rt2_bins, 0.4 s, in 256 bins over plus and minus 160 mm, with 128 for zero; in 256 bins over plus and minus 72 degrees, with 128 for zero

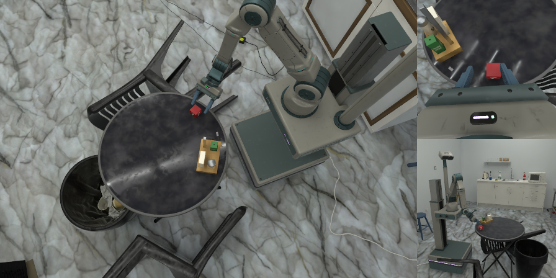R 467 -157 786, 60 39 -69, 55 -84 0, 62. Base. Camera 647 394 2058, -12 -29 -95, -93 36 1

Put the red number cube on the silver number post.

0 126 115 124 127 128 123 111 128 128 128
